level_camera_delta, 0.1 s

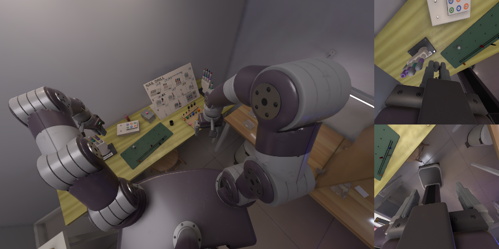R 97 561 322, 0 100 0, 99 0 14, 94. L -483 672 376, 1 100 0, 99 -1 -13, 17. Base. Camera 1676, 0 84 54, 100 0 0

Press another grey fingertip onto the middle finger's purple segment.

R500500500500500500500 L460470481500540501483 B500500500
